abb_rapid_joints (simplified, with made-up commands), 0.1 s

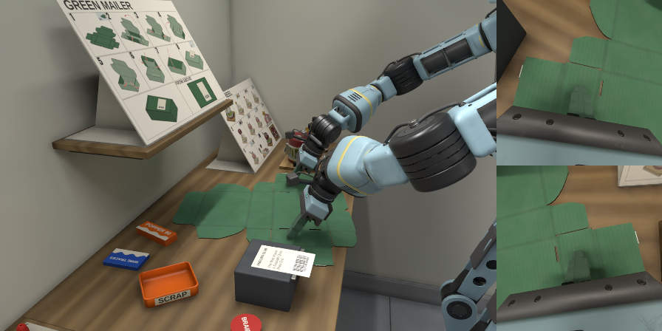R joints 66 22 -91 63 44 -42 48, 592 -144 768, 49 12 -86, 23 -97 0, 0. L joints 66 25 -96 80 29 -63 91, 522 152 768, 49 11 -86, 23 -97 0, 0. Torso joints 513. Base. Camera 363 966 1286, 29 -88 -38, -95 -31 -2
T_ROB_R: MoveAbsJ [66.5,21.8,-91.1,62.9,43.8,-41.9,47.6], v10, fine, tool0;
T_ROB_R: g_MoveTo 0.0;
T_ROB_L: MoveAbsJ [65.7,24.6,-96.1,80.2,28.9,-63.3,90.6], v10, fine, tool0;
T_ROB_L: g_MoveTo 0.0;
Set_torso [513.4];
Set_base [0.0,0.0,0.0];

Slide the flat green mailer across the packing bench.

T_ROB_R: MoveAbsJ [65.9,20.7,-91.1,60.4,44.2,-40.7,46.7], v100, fine, tool0;
T_ROB_L: MoveAbsJ [65.0,23.9,-96.1,78.2,28.8,-62.0,90.2], v80, fine, tool0;
T_ROB_L: g_MoveTo 0.5;
Set_base [0.0,0.1,0.0];
